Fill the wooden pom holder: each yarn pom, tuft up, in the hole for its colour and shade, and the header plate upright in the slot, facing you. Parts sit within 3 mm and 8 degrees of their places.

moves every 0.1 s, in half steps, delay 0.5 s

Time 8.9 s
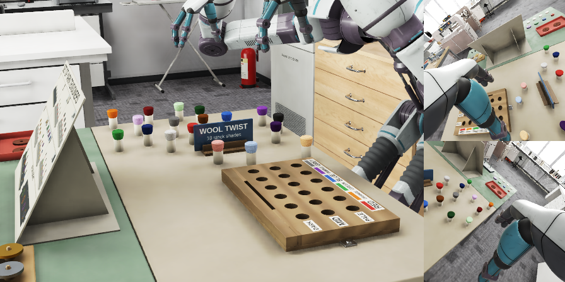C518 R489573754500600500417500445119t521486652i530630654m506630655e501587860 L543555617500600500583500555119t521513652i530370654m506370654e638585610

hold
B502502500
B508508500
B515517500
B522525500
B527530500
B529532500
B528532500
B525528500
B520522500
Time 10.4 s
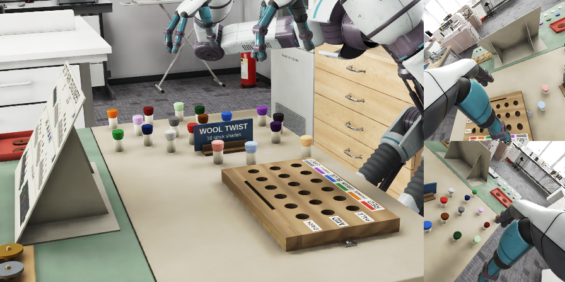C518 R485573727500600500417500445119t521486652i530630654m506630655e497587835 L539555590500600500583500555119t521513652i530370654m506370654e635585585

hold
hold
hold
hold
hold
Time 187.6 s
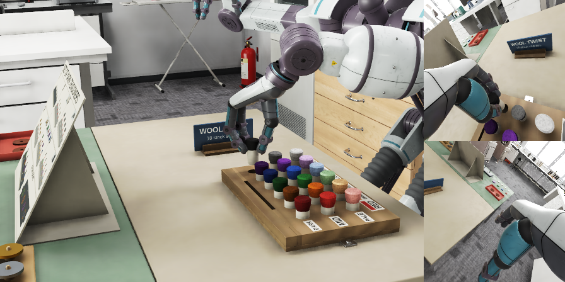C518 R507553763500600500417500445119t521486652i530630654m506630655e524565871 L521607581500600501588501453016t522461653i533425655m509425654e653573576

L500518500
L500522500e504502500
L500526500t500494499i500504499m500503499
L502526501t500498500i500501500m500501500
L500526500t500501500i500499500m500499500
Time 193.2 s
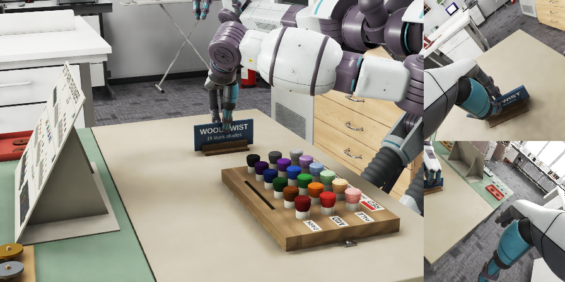C518 R507553763500600500417500445119t521486652i530630654m506630655e524565871 L506611641500600500532500405004t521458654i534434655m509433655e616578586

L503430471i498508497e501464498
L504428441500498500500e506466496
L506446414499490497500e516470491
L507466402498480495500e526476489
L506484410496472494500e526482489
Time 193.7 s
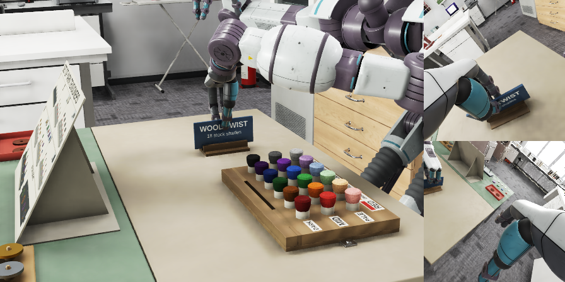C518 R507553763500600500417500445119t521486652i530630654m506630655e523565871 L506608641500600500532500405001t521455653i533434655m509433654e616577586

L503490428494466493500e528480490
L503496439492462493500
L502496441492460493500
L502500441492462493500
L503500439492462493500
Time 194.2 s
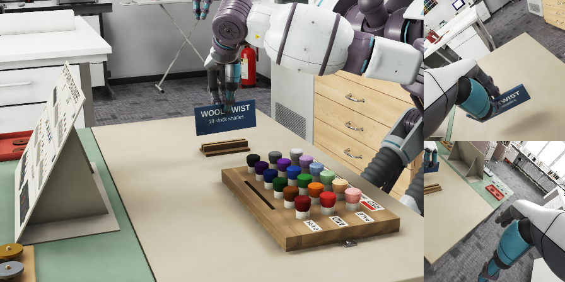C518 R507553763500600500417500445119t521486652i530630654m506630655e524565871 L507595623502600500541499409001t521455653i533434655m509433654e619569584

L503500439492462493500
L502498441492462493500e519478495
Re500500500 L502498441492462493500e517478496
L500498440494462493500e516480498
Re502496501 L500500440494462493500
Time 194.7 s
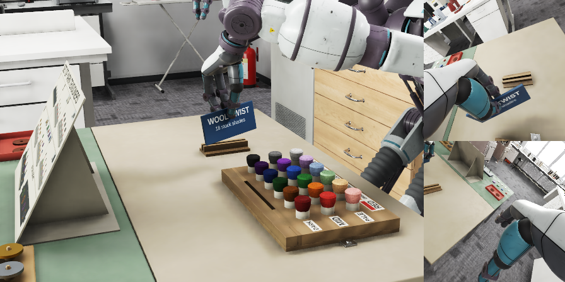C518 R507553763500600500417500445119t521486652i530630654m506630655e524565871 L508594606510599496568490428001t521455653i533434655m509433654e625565582

L503500439492462493500
L503502439492462493500
L501498438492462493500
L502500441492462493500
L502500441492462493500e497480503
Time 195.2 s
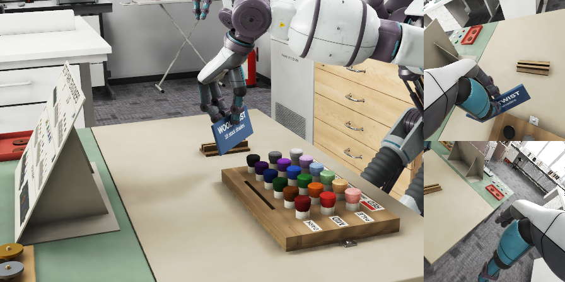C518 R506552763500600500417500445119t521486652i530630654m506630655e524565871 L509594591518598496588482455001t521455653i533434655m509433654e629561581

L502500441492462493500e494478504
L503500439492462493500e496482505
L503502439492462493500e487486506
Re498502499 L503504432492462493500e484488507
L503504422491468494500e482488508
